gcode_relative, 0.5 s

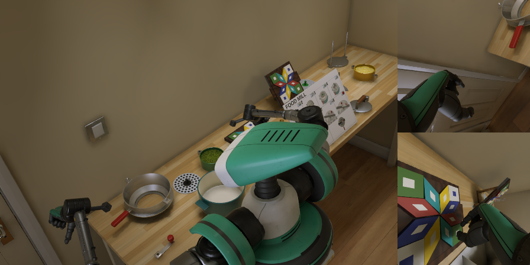R 545 -583 51, -32 -32 -89, 70 -71 0, 4, tips 16 32 124, 16 60 126, 6 43 74, -10 40 66, -21 39 59. L 538 468 246, 12 44 -89, -97 25 0, 36, tips 15 -12 124, 15 -81 126, 6 -44 74, -10 -40 66, -21 -39 60. Base. Camera -463 614 1245, 63 -49 -60, -68 -73 -12

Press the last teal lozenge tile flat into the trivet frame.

T1 G91 G1 X15.0 Y-2.7 Z61.3 A0.0 B0.0 C0.0 S14.8
T1 M100 (thumb) -0.6 -5.8 0.2
T1 M100 (index) -0.3 6.4 -0.2
T2 G91 G1 X0.0 Y0.0 Z0.0 A0.0 B0.0 C0.0 S35.9
